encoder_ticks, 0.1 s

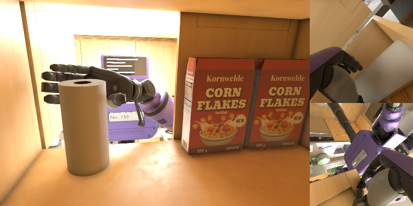R joints 78 50 -19 100 -23 100 33, 463 -289 59, 5 100 0, -82 4 -57, 5, tips 29 61 194, 31 106 197, 11 79 110, -17 75 98, -39 74 89. L joints 92 3 -46 75 -142 36 114, 981 -138 187, 97 -12 22, 13 99 -5, 156, tips 25 8 218, 37 -169 221, 7 -178 219, -22 -182 213, -48 -176 182. Torso joints 784. Camera 1490 -53 310, -94 19 -27, 19 98 2
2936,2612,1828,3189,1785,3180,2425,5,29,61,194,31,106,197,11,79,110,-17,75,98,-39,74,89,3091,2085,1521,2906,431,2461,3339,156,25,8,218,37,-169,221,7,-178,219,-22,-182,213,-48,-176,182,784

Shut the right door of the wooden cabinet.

2937,2610,1828,3186,1783,3181,2424,0,31,78,188,34,86,188,11,78,110,-18,75,97,-38,73,89,3088,2097,1520,2945,418,2483,3366,159,25,9,218,36,-174,220,7,-178,219,-22,-181,213,-47,-176,182,782
